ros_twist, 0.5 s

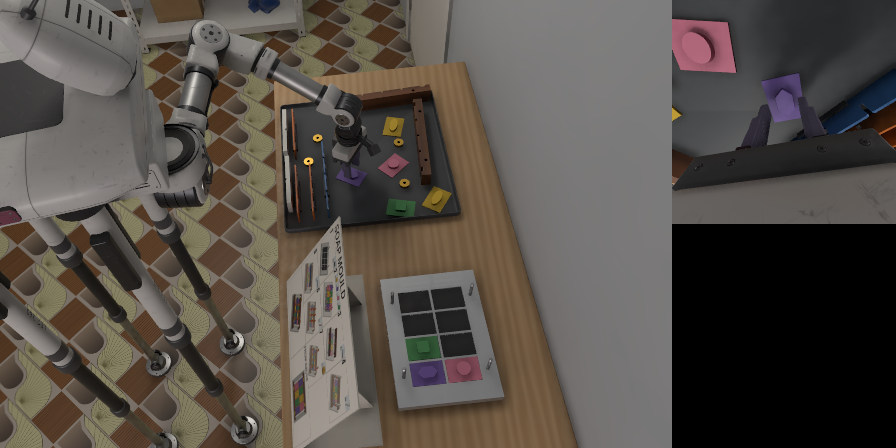R 643 199 44, 1 0 -100, -65 -76 -1, 39. Base. Camera 445 -861 1336, 7 56 -82, 97 -22 -7

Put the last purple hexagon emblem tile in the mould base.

twist: {linear: {x: -0.004, y: 0.000, z: -0.017}, angular: {x: 0.00, y: 0.00, z: -0.02}}
gripper: {position: 0.039}
cmd_vel: {linear: {x: 0.000, y: 0.000}, angular: {z: 0.000}}
